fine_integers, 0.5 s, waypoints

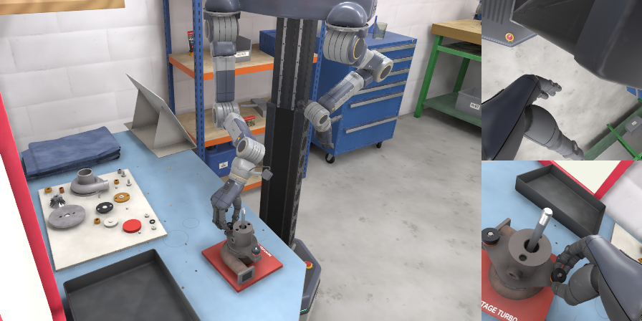R 483 25 97, 6 13 -99, 90 -43 0, 16, tips 13 30 124, 25 62 125, 6 61 125, -9 40 60, -21 39 55. L -148 186 189, -91 39 -14, -2 29 96, 96, tips 15 12 123, 21 -106 124, 4 -106 125, -13 -107 122, -28 -104 102. Base. Camera 1327 423 869, -79 -35 -50, -42 91 3
48286,2528,9731,-25880,-16258,-1911,1599,1329,3029,12394,2452,6164,12521,580,6091,12479,-949,3980,6008,-2096,3940,5455,-14756,18557,18936,8259,-16934,-12398,9600,1507,1200,12309,2108,-10567,12423,401,-10621,12530,-1253,-10689,12155,-2813,-10438,10221,0,0,0

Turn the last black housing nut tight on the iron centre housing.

48304,2557,9724,-28394,-11987,-2144,46,2120,6358,10862,2043,4461,11803,488,4448,11616,-1043,4152,5679,-2110,4066,5158,-14748,18525,18939,8273,-16930,-12411,9600,1507,1200,12309,2108,-10567,12423,401,-10621,12530,-1253,-10689,12155,-2813,-10438,10221,37,50,-2
